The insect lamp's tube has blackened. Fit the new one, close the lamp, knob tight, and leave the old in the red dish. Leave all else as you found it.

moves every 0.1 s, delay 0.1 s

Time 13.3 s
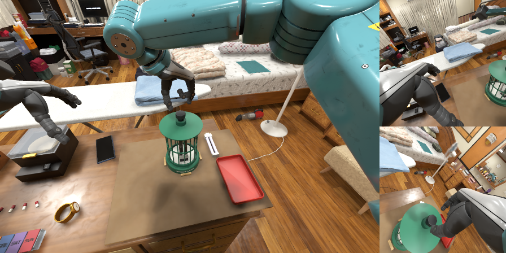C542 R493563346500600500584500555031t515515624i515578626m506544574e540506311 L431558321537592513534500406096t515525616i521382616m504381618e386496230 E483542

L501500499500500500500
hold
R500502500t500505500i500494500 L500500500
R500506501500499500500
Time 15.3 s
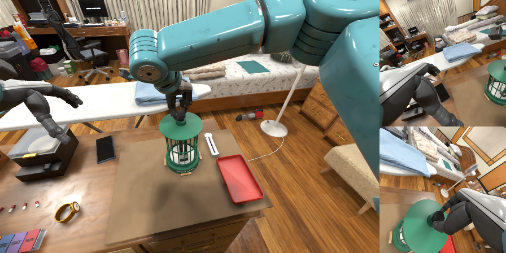C542 R493572346500600500543499590014t516526624i515566626m506544568e553508314 L431558321537592513534500406096t515525616i521382616m504381618e386496230 E483542

R500500500499443501500e554505501
R500500499500440500500m500500497
R500500499500442500500
R501500499500446500500m500501497e541518497
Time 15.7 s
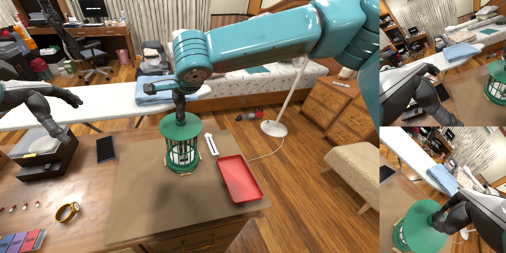C542 R493572346500600500461500592014t516526624i515566626m506544565e575513314 L431558321537592513534500406096t515525616i521382616m504381618e386496230 E483542

R501500500499449500500
R500500500499452500500
R500500501499455501500
R500500501499455500500e502534508
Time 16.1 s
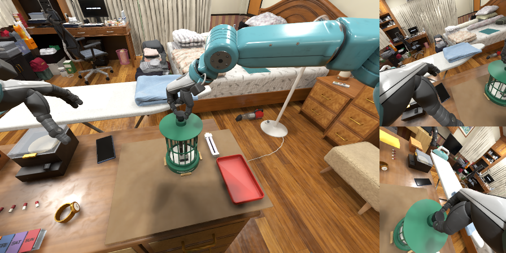C542 R493571346500600500411500546014t516526624i515566626m506545563e584521314 L431558321537592513534500406096t515525616i521382616m504381618e386496230 E483542

R500500500500452500500e490544513
R501500500500449500500
R501501500500445500500
R501500500500445500500
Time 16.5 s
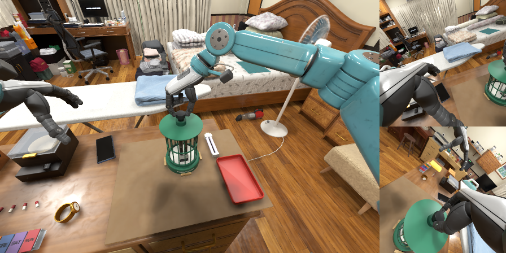C542 R493571346500600500403500475014t516526624i515566626m506545563e576535320 L431558321537592513535500406096t515525616i521382616m504381618e386496230 E483542

R500500500500464500500
R500500500501486500500
hold
hold
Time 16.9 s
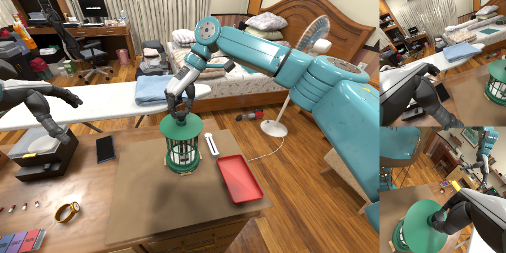C542 R493571346499600500416499446014t516526624i515566626m506545563e567536321 L431558321537592513534500406096t515525616i521382616m504381618e386496230 E483542

R501500500500502499500t500512497i501486496
R501500500500506499500t500504499i500495499
R501500500500517500500t500499500i500501500
R500500501500530500500t501499500i501501500
